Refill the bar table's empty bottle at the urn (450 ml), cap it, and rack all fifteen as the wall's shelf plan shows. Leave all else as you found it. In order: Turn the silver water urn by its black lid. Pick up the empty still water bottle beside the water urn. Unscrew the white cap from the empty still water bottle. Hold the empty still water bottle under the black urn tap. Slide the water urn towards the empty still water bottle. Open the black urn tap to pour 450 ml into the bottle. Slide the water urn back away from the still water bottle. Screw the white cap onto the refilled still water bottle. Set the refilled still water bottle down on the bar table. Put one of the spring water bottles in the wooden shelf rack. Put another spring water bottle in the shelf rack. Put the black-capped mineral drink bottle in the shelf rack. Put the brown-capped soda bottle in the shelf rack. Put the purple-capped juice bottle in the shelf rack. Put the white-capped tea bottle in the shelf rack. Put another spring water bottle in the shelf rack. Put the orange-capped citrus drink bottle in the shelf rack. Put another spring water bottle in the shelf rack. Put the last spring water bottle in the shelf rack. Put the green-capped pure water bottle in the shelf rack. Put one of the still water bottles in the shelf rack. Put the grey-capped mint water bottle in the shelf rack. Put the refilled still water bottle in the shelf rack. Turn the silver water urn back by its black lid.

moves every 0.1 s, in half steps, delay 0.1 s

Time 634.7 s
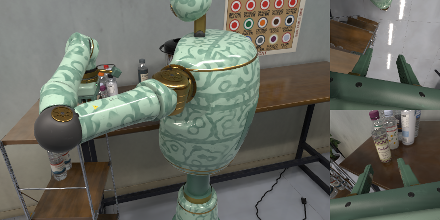C528 R448658567430532564568500574051e543640577 L440605435500600499505499400050e442570366

B508501465
B506501476
B503501487
hold
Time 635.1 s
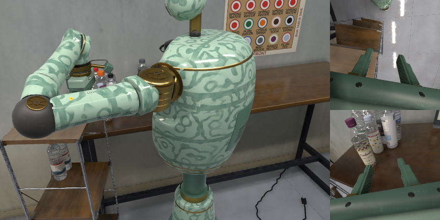C528 R456658577438532572576500565051e551640576 L432605446500600499493499400050e427570378

hold
hold
hold
hold
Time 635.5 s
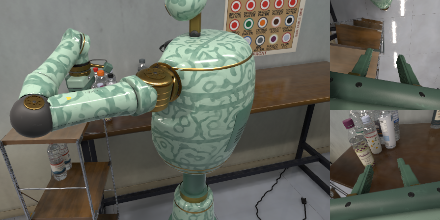C528 R456658577438532572576500565051e551640576 L433605446500600500493500400050e427570378

R483490521
R467480546498498498500
R451470569
R439466583497498496500
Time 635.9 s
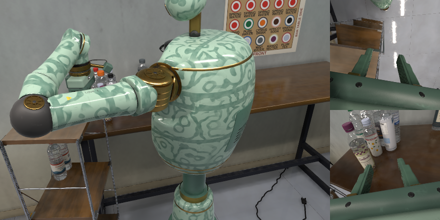C528 R451655583438533571575500566051e548636580 L433605446500600500493500400050e427570378

R432460592495496497500
R431458595495496497500
R433458594495496497500
R433458594495496497500
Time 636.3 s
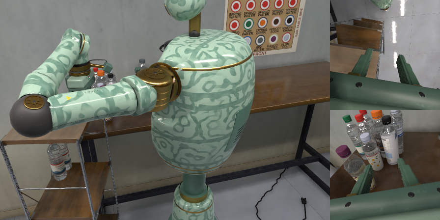C528 R437647603437536569574500567051e539627588 L432605446500600500493500400050e427570378

R434458592
R439462583498496498500
R452468565498496498500
R467476546498496498500
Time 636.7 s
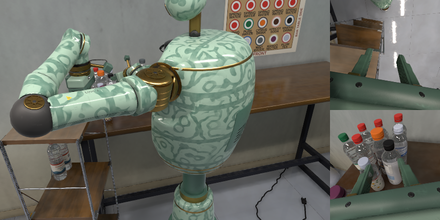C528 R423638621436538567573500569051e529618592 L432605446500600499493499400050e427570378

R484486525
hold
hold
hold
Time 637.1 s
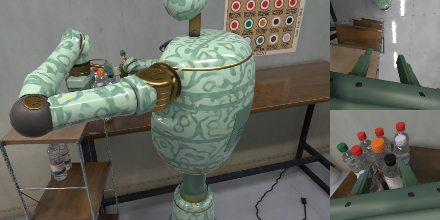C528 R420636626436539566572500570051e527616593 L432605446500600500493500400050e427570378

R500500500
hold
R495506509
R490516524
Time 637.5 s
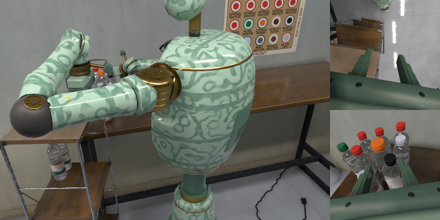C528 R419636626436539566571500570051e527616592 L432605446500600500493500400050e427570378

R484526537
R477530542
R472526541500500500497
R475520533
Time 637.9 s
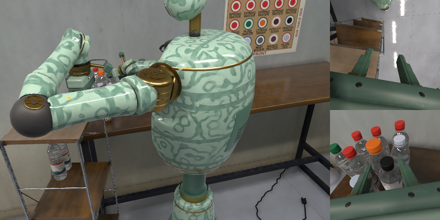C528 R416641633436539566572500570051e523615591 L432605446500600500493500400050e427570378

R483512521
R493504509
hold
hold
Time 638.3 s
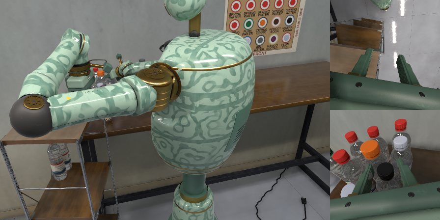C528 R412644638436539566572500570048e518614589 L432605446500600500493500400050e427570378

R500500500500500500472
R500500500
hold
hold
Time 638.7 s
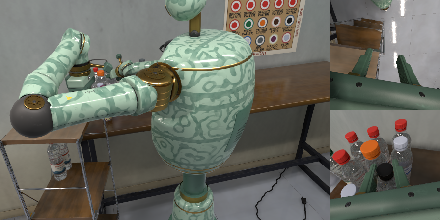C528 R412644638436539566572500570030e518614589 L432605446500600500493500400050e427570378

hold
hold
R510486484500498500500
R524476464500494500500
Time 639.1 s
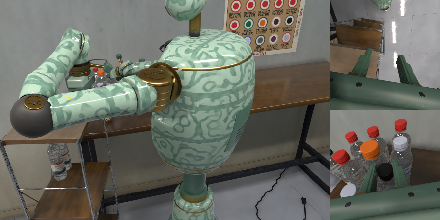C528 R412644638436539566571500570030e519614590 L432605446500600500493500400050e427570378

R546476434500488502500
R562486407500480502500
R558490385498476500500e579506521
R544488375500474500500e559502515
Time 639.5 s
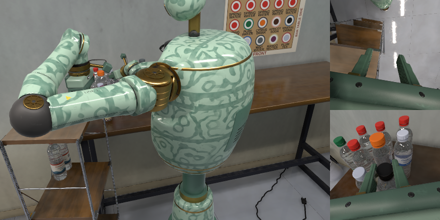C528 R422641622429539558563500577030e535616595 L432605447500600500493500400050e427570378

R527486368500472500500
R516486364500470500500
R513484360498470502500
R515484360498470502500
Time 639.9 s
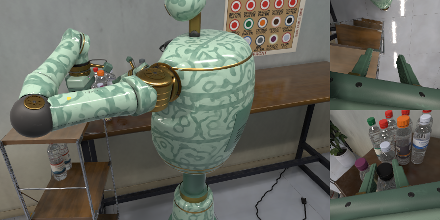C528 R428639594419540543547500589030e541618595 L432605446500600500493500400050e427570378

R516490364500470500500
R516502366500472500500
R516524374500476502500
R515548382500482502500
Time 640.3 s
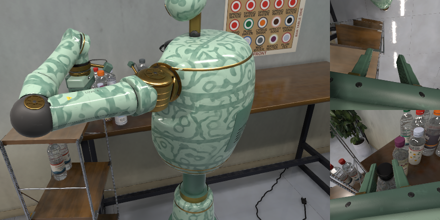C528 R431639569412540528530500595030e540621593 L432605446500600499493499400050e427570378

R513568392500488500500
R507580397
R498586403500502500500
R489586407500510502500
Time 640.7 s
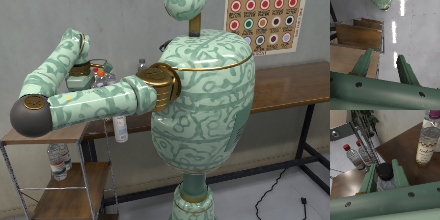C528 R433655544410539520522500598029e536637578 L432605446500600499493499400050e427570378

R479584412500516502500
R470578418500518500500
R450556445500516500500
R433532475500510500500
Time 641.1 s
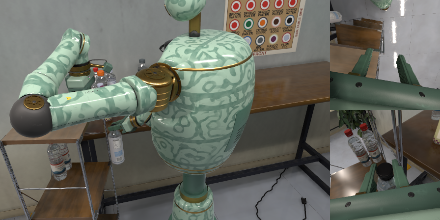C528 R427673526413539530533500595029e527647555 L432605446500600499493499400050e427570378

R429512500
R439500510
R465494512
hold
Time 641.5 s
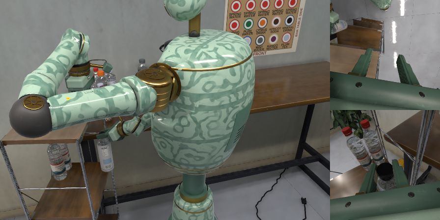C528 R414677525414539533536500593030e519645551 L432605446500600499493499400050e427570378

hold
hold
hold
hold
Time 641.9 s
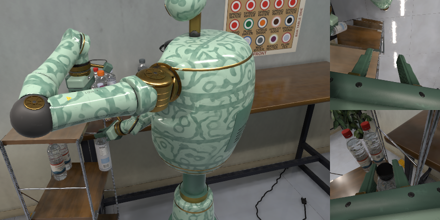C528 R413676526414539533535500594030e518645551 L432605446500600500493500400050e427570378

R500498502
R500498502
hold
hold
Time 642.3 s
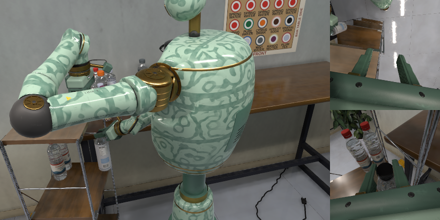C528 R413676526414539533535500594030e518645551 L432605446500600500493500400050e427570378

hold
R479496506
R455496509
R431496513
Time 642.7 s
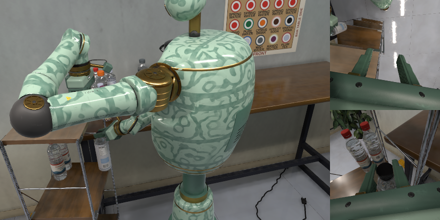C528 R410676527414539533536500593030e514643550 L433605446500600500493500400050e427570378

R419498515
R412496517
R415498516
R427498514
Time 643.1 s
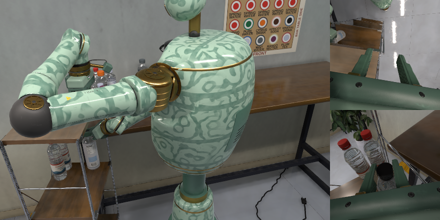C528 R392677530414539533536500593030e500634543 L432605446500600499493499400050e427570378

R443498509
R466504506
R488512502
R498510500
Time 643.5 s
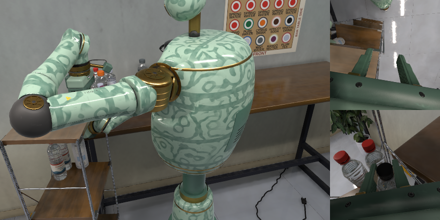C528 R381678532414539532535500594030e492628535 L432605446500600499493499400050e427570378

hold
hold
hold
R502502500500500500514
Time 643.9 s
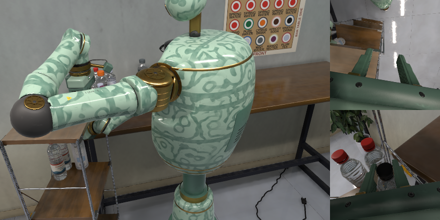C528 R381679532414539532535500594030e491627534 L432605446500600500493500400050e427570378

hold
hold
hold
R504498499
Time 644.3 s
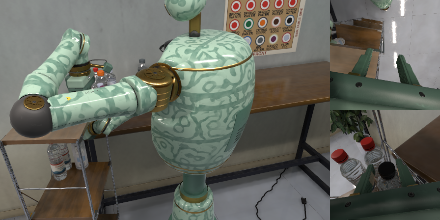C528 R381679532414539532535500594044e492628534 L432605446500600500493500400050e427570378

R525488490
R554478481
R586484478500502500500e569552560
R608498480500502500503
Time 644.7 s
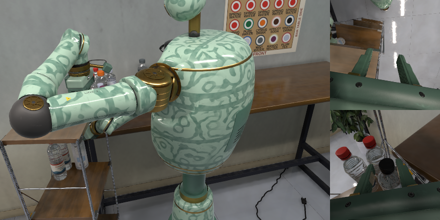C528 R389676529414539532535500594044e501635543 L432605446500600500493500400050e427570378

R621508484500502502500
R624510492
R619504509501500504500
R614494530501496506500
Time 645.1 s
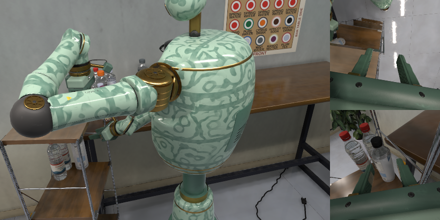C528 R414678527414539533536500593047e521646553 L432605446500600500493500400050e427570378

R606480553503494508500
R603470570503492508500
R598464577504490510500
R598464579504488510500e600442599
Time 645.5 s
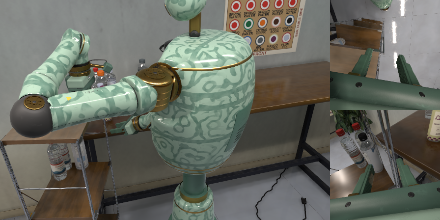C528 R437673539411534529531501595047e543643572 L432605446500600500493500400050e427570378

R599462581504488512500
R598458579502490514500
R600456575503490516500
R603454570505492519503
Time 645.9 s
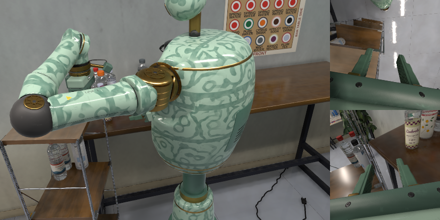C528 R455666553407527523524501597047e559631586 L432605446500600500493500400050e427570378

R606450566506492523500
R607446561507494527500
R611444557507496529500
R610442553505496532500
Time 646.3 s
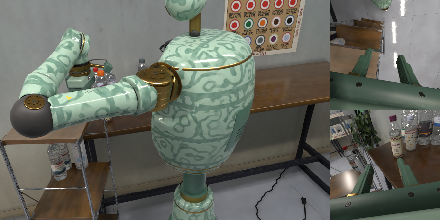C528 R480654569402509518518500598050e584606594 L433605446500600500493500400050e427570378

R604440554504498526500
R593438562502500514503
R569436574498508488500
R546438580492514467500e523338490
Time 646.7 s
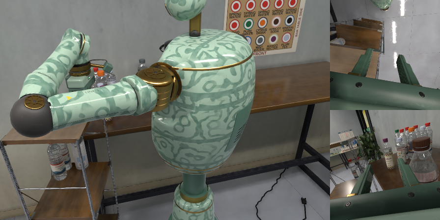C528 R499643580402496517517501599053e591589596 L433605446500600500493500400050e427570378

R528448570491514461500
R519462552492512467500
R510480527497508480500
R504492510
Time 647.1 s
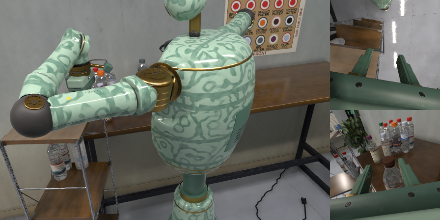C528 R506632594406521525526500597053e594559592 L432605446500600500493499400050e427570378

hold
R500500502
R498502500500500500500
R484510503
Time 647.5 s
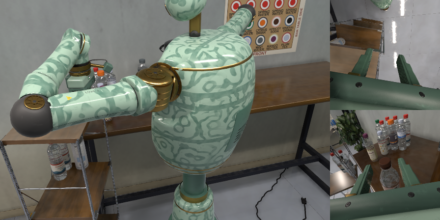C528 R506632595407524527527500596053e594557591 L433605446500600499493499400050e427570378

R467520508500500500497
R456528513
R452528514500500500497
R455520511
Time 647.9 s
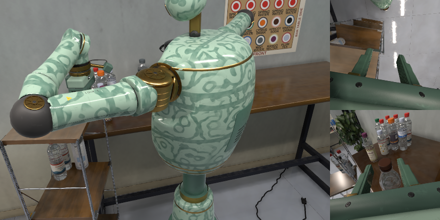C528 R499636597407524526527500596048e593567595 L432605446500600500493500400050e427570378

R463512510
R481506505
hold
hold
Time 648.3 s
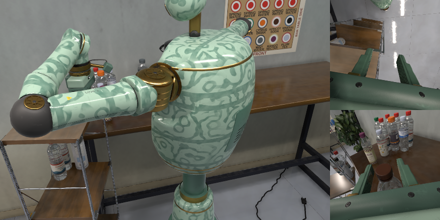C528 R493639599407524526527500596048e592573596 L432605446500600500493500400050e427570378

R500500500500500500472
R500500500
hold
hold
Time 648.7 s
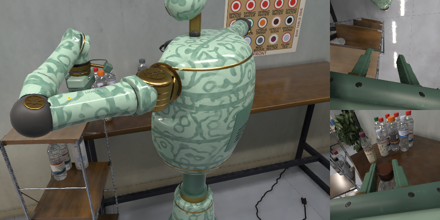C528 R493639599407524526527500596030e592573596 L433605446500600500493500400050e427570378

hold
hold
hold
hold
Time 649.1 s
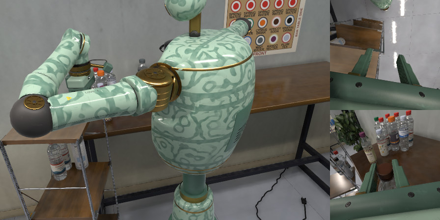C528 R493639599407524526527500596030e592573596 L432605446500600500493500400050e427570378

R502500500
hold
hold
R486488488500496498500
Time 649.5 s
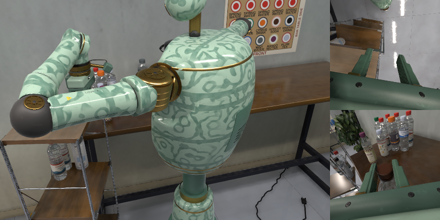C528 R493639599406524526527500596030e592573596 L432605446500600500493500400050e427570378

R467476473500490498500
R435476448500478502500
R410486424500468502500
R403492407498460502500
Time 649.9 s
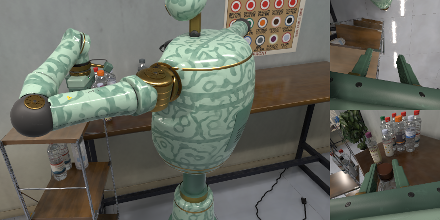C528 R483636591404525516516500599030e590580597 L433605446500600499493499400050e427570378

R410494395498452500500
R421498387498448502500
R429502380500446502500
R438518383500460502500
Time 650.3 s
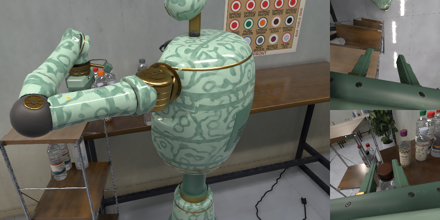C528 R465636569405524483482500598030e580598599 L432605447500600499493499400050e427570378

R443536390500478500500
R447558401500502500500
R449574413502518500500
R449578415500526500500
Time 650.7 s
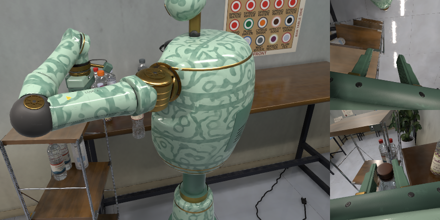C528 R453646547407524473473500596030e561615597 L432605446500600499493499400050e427570378

R447574415500528500500e413610429
R441566411500526500500
R432558410500522500500
R428552409500518500500
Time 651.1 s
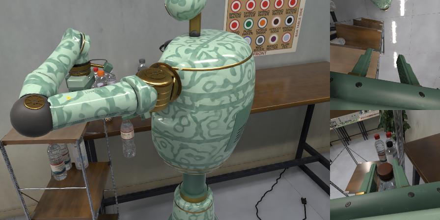C528 R440661529403524491491500600030e543637580 L432605446500600499493499400050e427570378

R425546415500516500500
R419532436500510500500
R413516464500506500500
R421504487
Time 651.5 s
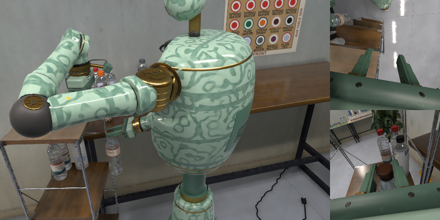C528 R425670515403524500500500600030e531645564 L432605446500600499493499400050e427570378

R439498496
R467496499
R492496499
R502496500
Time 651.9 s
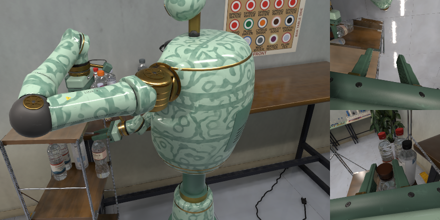C528 R412671513403524501501500600030e520644557 L432605446500600499493499400050e427570378

hold
hold
hold
R470498501
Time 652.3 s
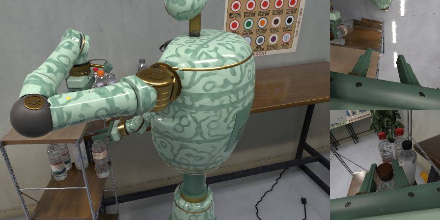C528 R412671513403524501501500600030e520643557 L432605446500600500493500400050e427570378

R437498500
R409496501
R397498501
R397496501
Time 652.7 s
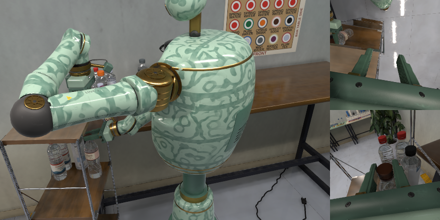C528 R400671513403524501501500600030e511640552 L432605446500600499493499400050e427570378

R413498500
R443506501
R476514500
R494512501
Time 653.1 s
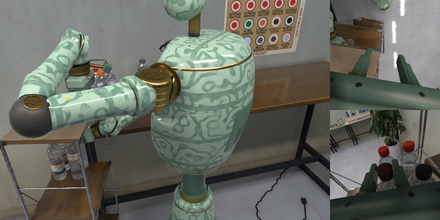C528 R381672513403524501501500600030e496632538 L432605446500600499493499400050e427570378

hold
R502506502
hold
R502508502500502500514
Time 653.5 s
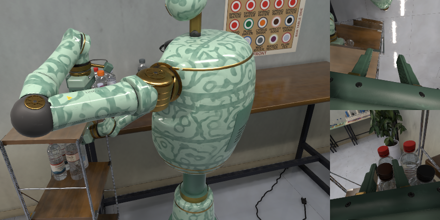C528 R380673513403524501501500600030e495631537 L433605446500600500493500400050e427570378

hold
hold
hold
R506498501
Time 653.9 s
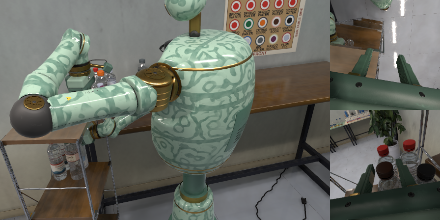C528 R380674513403524502502499600044e495631537 L432605446500600500493500400050e427570378

R528492499
R557484501
R584480508499500508500
R602480518499502516503e587544571
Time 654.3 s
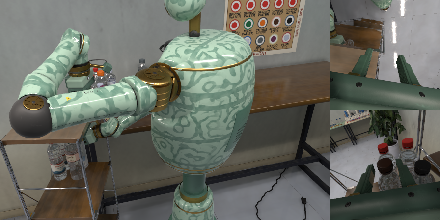C528 R388671513403524502502500600044e505638547 L432605446500600500493500400050e427570378

R614478528499500518500e597536573
R615474536500496514500
R612470542501490504500
R607466549501486494500
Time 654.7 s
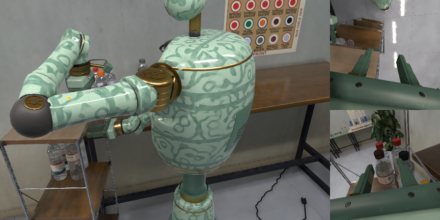C528 R412667520401514501501500600047e526642564 L432605446500600500493500400050e427570378

R593462558500486488500
R574458569500492488503
R548458583498506488500
R520458598498518490500
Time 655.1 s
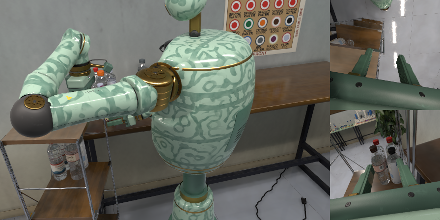C528 R430659533403522494494500600050e540633583 L433605446500600500493500400050e427570378

R494460610499530492500
R476458622501540494500e489472522
R466458625501546496500
R464456626502548498500
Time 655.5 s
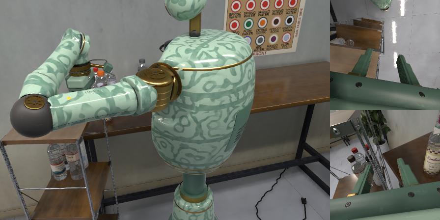C528 R428650557405528516517500599050e539626589 L433605446500600500493500400050e427570378

R463456618502550500500
R461458608503550504503
R467466584503542506500
R478474560503532506500
